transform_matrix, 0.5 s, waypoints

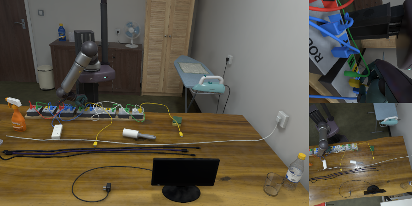R 268 -105 828, 29 61 -74, -90 43 0, 0, tips 12 36 104, 18 56 110, 7 45 63, -10 43 55, -22 42 51. Base. Camera 1828 -489 1647, -77 48 -43, 50 87 7
matrix: -0.316 -0.903 0.289 0.268 -0.666 0.429 0.610 -0.105 -0.675 0.000 -0.738 0.828; gripper: 0.000; thumb: 0.012 0.036 0.104; index: 0.018 0.056 0.110; middle: 0.007 0.045 0.063; ring: -0.010 0.043 0.055; little: -0.022 0.042 0.051
base: 0.000 0.000 0.000

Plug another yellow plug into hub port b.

matrix: -0.317 -0.903 0.291 0.267 -0.667 0.430 0.608 -0.105 -0.674 -0.001 -0.739 0.841; gripper: 0.011; thumb: 0.018 0.027 0.107; index: 0.017 0.067 0.108; middle: 0.007 0.044 0.073; ring: -0.010 0.040 0.066; little: -0.021 0.039 0.059
